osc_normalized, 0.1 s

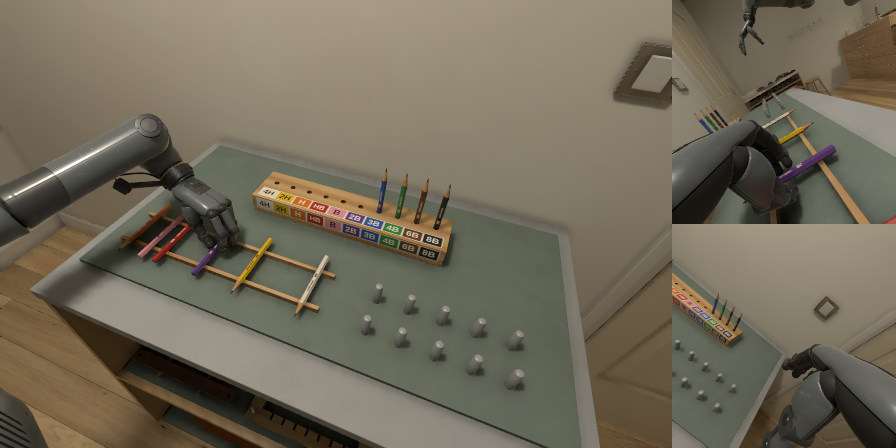R 565 -279 333, 0 1 -100, 92 38 0, 96, tips 17 -13 122, 29 106 123, 6 107 125, -18 107 121. L 429 360 33, -8 -30 -95, -33 91 -26, 20, tips 17 -28 124, 25 -65 124, 6 -65 125, -13 -40 67. Base. Camera 209 -131 562, 56 46 -69, 66 -75 4

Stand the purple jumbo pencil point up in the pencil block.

[0.000, 0.000, 0.000, 0.000, 0.000, 0.000, -1.00, 0.000, 0.000, 0.000, 0.000, 0.000, 0.000, 0.000, 0.000, 0.000, 0.000, 0.000, 0.000, 0.000, 0.000, 0.000, 0.000, 0.000, 0.000, 0.61, 0.000, -0.012, 0.000, 0.002, 0.007, 0.000, 0.000, 0.014, 0.000, 0.000, 0.000, 0.000, 0.000, 0.000, 0.000]
